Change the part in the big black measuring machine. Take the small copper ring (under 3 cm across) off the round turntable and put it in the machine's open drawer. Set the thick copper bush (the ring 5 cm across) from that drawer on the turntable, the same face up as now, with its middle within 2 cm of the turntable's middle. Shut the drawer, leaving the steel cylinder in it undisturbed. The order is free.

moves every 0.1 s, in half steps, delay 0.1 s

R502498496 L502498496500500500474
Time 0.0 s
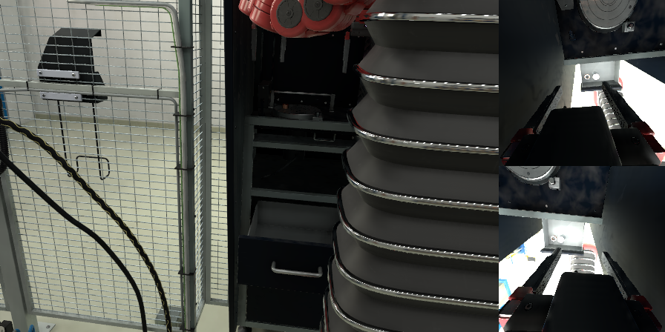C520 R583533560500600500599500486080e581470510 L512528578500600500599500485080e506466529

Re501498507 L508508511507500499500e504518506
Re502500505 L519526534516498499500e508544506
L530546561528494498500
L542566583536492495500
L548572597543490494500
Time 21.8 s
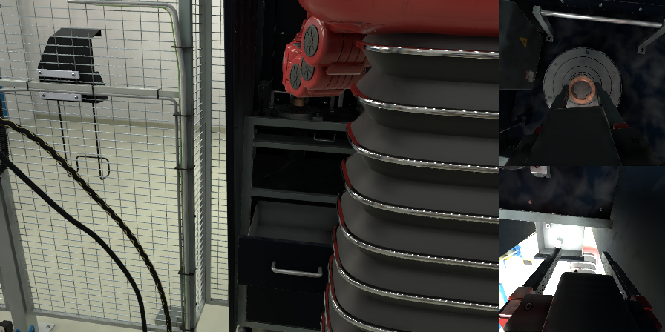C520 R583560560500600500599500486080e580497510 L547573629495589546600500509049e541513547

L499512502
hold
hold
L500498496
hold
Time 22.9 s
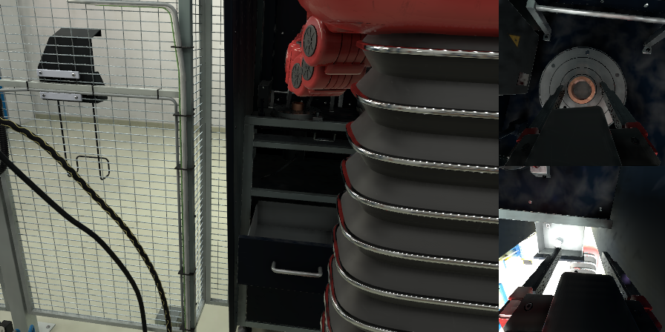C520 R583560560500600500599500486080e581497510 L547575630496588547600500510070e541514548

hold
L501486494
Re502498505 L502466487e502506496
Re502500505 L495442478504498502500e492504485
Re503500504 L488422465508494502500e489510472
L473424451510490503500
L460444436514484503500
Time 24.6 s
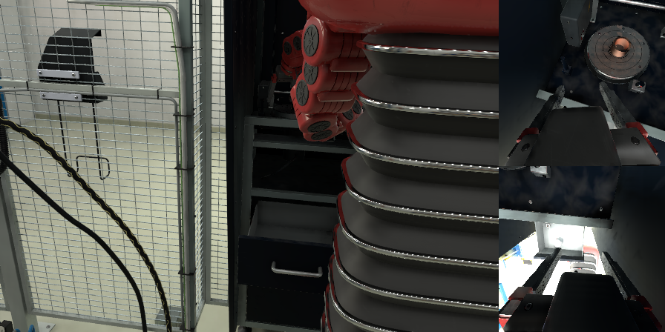C520 R583560560500600500599500486080e580497511 L522565585487580559597498524070e562537517

L471582386484498501500e523532458
R501498498e502496501 L481598393480500499500
L492612403479502498500
L501618411477502498500
R502498496 L508624419475502497500
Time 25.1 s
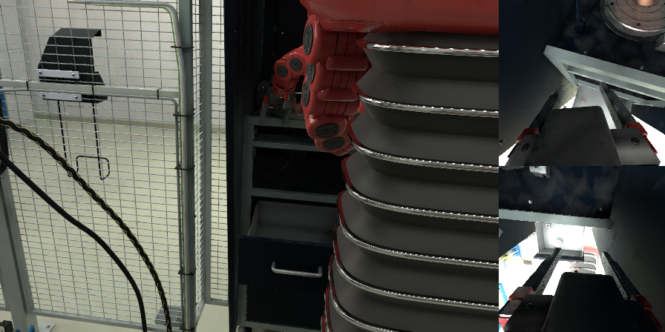C520 R583560560500600500599500485080e581496511 L518586564488586550597500523070e565546507

L513626424473502496500
L515626427473504496500
L517626424471506495500
L519620420471508495500
L519616411471510495500
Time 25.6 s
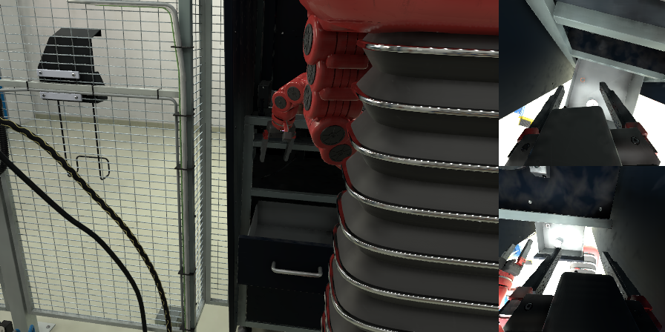C520 R583560560500600500599500486080e581496511 L521610550493594534598500521070e565560499

L518606404470514494500
L518600393469516496500
L517588384466520497500e502540463
L517580373466522497500e507536459
L516566367465526499500e511528459
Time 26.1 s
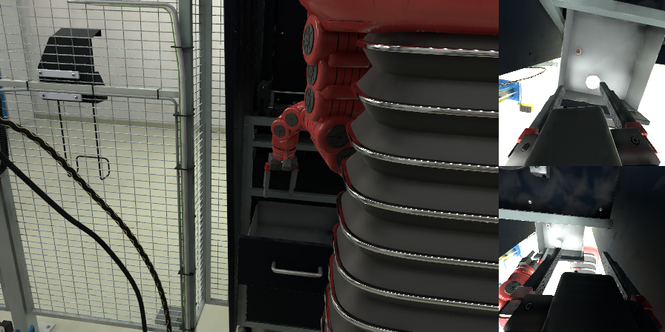C520 R583560559500600500599500486080e581496511 L525634527499599511600500508070e565570490

L515560363467528499500e513530451
L518560367469528500500e515534441
L522568377475524501500e519536429
L528580396484520501500e520540418
L530582424495514502500e516544417
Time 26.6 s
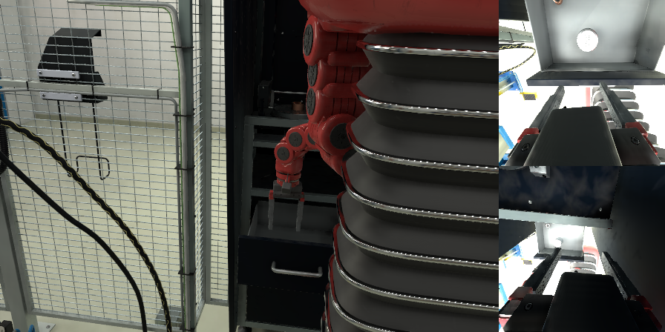C520 R583560559500600500599500486080e581496511 L529649501499600492599500490070e569577477

L529574454504508500500e513536428
L527558477507504499500e508530446
L516532494
L511514496504500500500
hold
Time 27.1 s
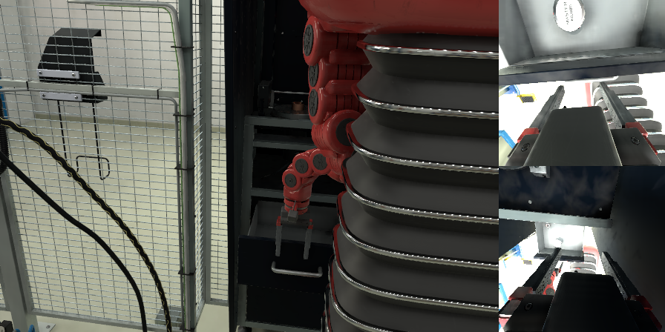C520 R583560559500600500599500486080e581497511 L533660495499600494599500486070e570583467

hold
hold
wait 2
L498498499
L497498501
hold
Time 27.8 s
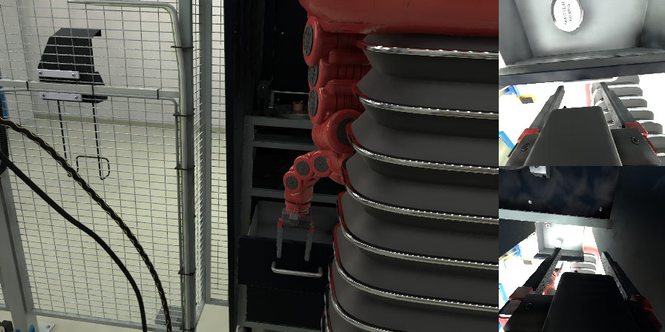C520 R583560559500600500599500486080e581497511 L533660495499600495599500486070e570583466

hold
hold
L503498512503500499500
L507498528
L508498537505500498500
L509498542507500499500
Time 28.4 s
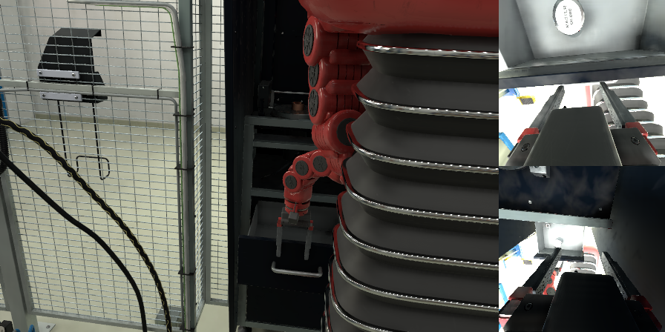C520 R583560559500600500599500486080e581497511 L534660498499600496599500486070e570583469

L509498551510500498500
L511498565512500497500
L513498582514500498500e488512530
L517496597517500497500
L521496612520500496500
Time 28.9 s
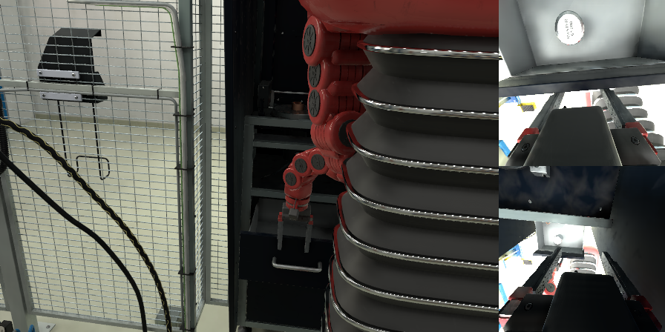C520 R583560559500600500599500486080e581497511 L536660510500600502599500486070e569584474

L522494620521500497500
L523496622521500497500
L522494624521500497500
L523494627524500496500
R501498498 L522494624522500495500e481494557
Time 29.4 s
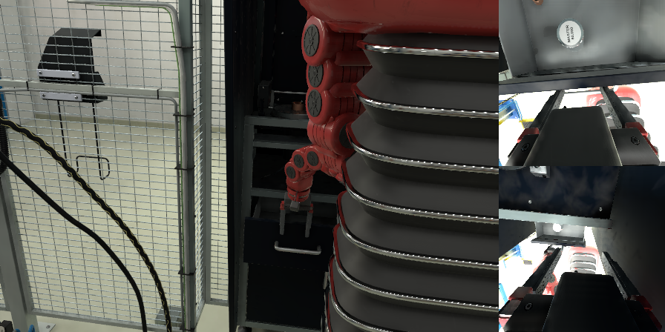C520 R583560559500600500599500486080e581497511 L540660538502598518599500486070e566585485

L523494622522500495500
L522492624521500497500
L522492615521500497500
L520494605520500496500
L517494588517500497500
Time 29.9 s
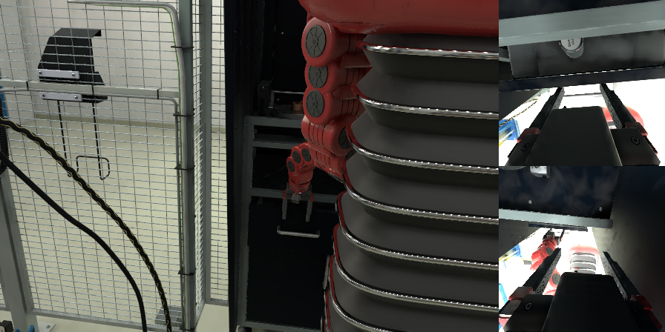C520 R583560560500600500599500486080e581497511 L544660561504595530599500486070e560585497

L513494573514500498500
L511496554510500498500
L509494542510500498500
L507496523
hold
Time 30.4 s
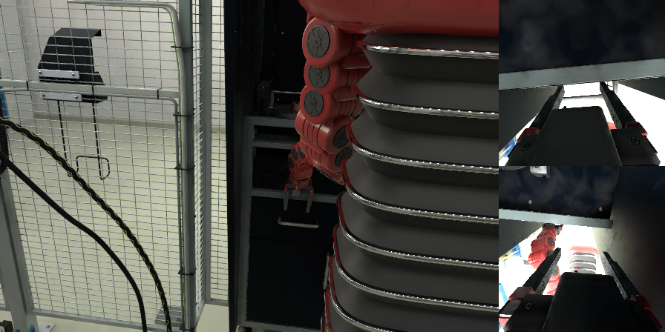C520 R583560560500600500599500486080e581497511 L546660575505593537599500486070e555585502

hold
L501496507
hold
hold
L498490481
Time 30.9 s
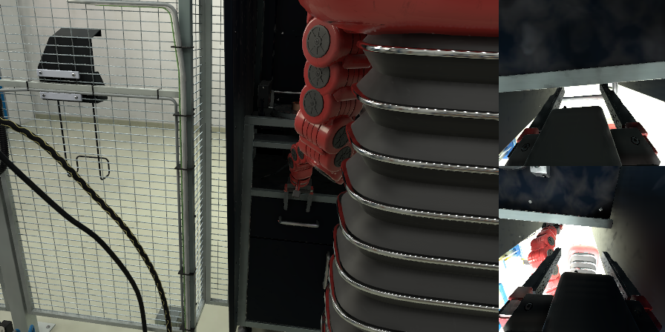C520 R583560559500600500599500486080e581497511 L546660575505593537599500486070e555585502

L495482455
L489476421e549490441
L487476398
L485480399
L487484416e525506443
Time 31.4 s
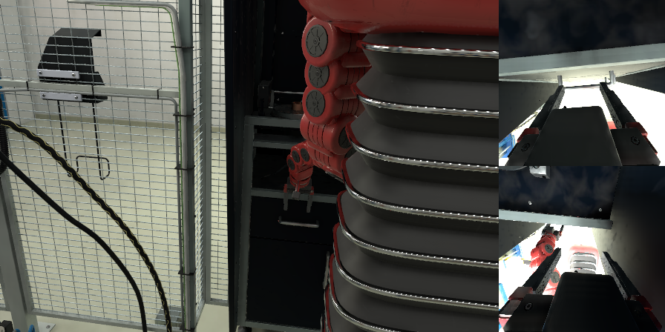C520 R583560559500600500599500486080e581496511 L544655562506591540599499486070e564583491

L491492445e511512463
hold
hold
L500498496
hold
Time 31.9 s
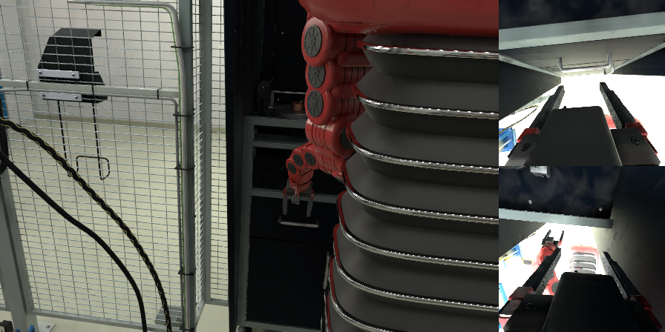C520 R583560560500600500599500486080e581497511 L543655555506592539599500486070e565584486

hold
hold
hold
hold
hold
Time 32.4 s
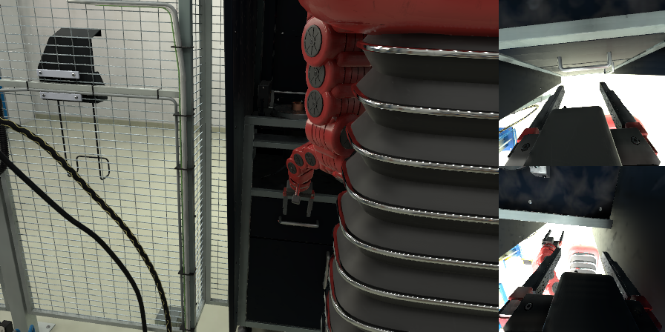C520 R583560560500600500599500486080e581497511 L543655555506592539599500486070e565584486

hold
hold
